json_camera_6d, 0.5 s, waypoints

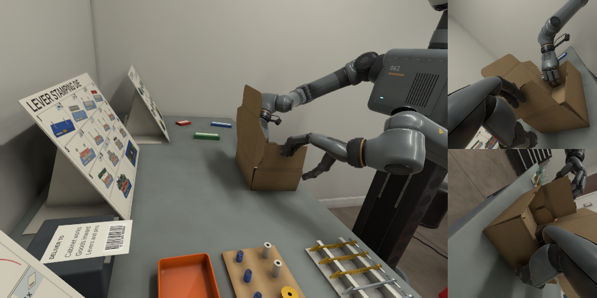R 101 13 893, -55 80 25, 14 39 -91, 4, tips 17 39 121, 25 59 122, 6 60 124, -14 61 120. L 198 39 611, -55 59 58, 45 80 -39, 57, tips 17 -10 123, 27 -83 125, 6 -83 125, -16 -84 121. Base. Camera 369, 11 -92 -38
{"right": {"position": [0.101, 0.013, 0.893], "rotation": [0.825, 0.464, 0.323, 0.139, 0.386, -0.912], "gripper": 0.004, "thumb": [0.017, 0.039, 0.121], "index": [0.025, 0.059, 0.122], "middle": [0.006, 0.060, 0.124], "ring": [-0.014, 0.061, 0.120]}, "left": {"position": [0.198, 0.039, 0.611], "rotation": [0.702, -0.046, 0.711, 0.448, 0.804, -0.391], "gripper": 0.057, "thumb": [0.017, -0.010, 0.123], "index": [0.027, -0.083, 0.125], "middle": [0.006, -0.083, 0.125], "ring": [-0.016, -0.084, 0.121]}, "base": [0.000, 0.000, 0.000]}

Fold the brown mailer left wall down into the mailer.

{"right": {"position": [0.100, 0.020, 0.897], "rotation": [0.831, 0.455, 0.320, 0.136, 0.392, -0.910], "gripper": 0.000, "thumb": [0.020, 0.061, 0.112], "index": [0.024, 0.048, 0.118], "middle": [0.006, 0.052, 0.120], "ring": [-0.014, 0.059, 0.119]}, "left": {"position": [0.172, 0.030, 0.668], "rotation": [0.851, 0.180, 0.494, 0.123, 0.846, -0.519], "gripper": 0.057, "thumb": [0.017, -0.010, 0.123], "index": [0.027, -0.084, 0.125], "middle": [0.006, -0.084, 0.125], "ring": [-0.016, -0.083, 0.121]}, "base": [0.000, 0.000, 0.000]}
